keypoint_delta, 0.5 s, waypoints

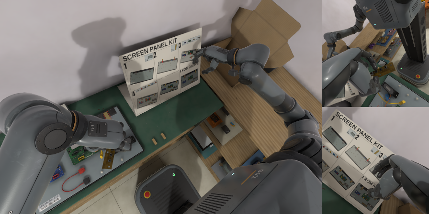R 274 522 470, -20 98 8, -65 -19 73, 42, tips 16 18 124, 26 76 124, 6 76 125, -13 41 66. L -51 464 91, 4 100 -1, -99 3 -13, 9, tips 17 -28 108, 25 -61 109, 6 -45 63, -13 -42 57. Base. Camera 733, 16 89 43, 98 -18 0

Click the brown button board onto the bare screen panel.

R500500501497498503503500496i500499501m500500500r500500500 L460509477510499498490500504t501490496i499510495m500500500r500501501 B500500500
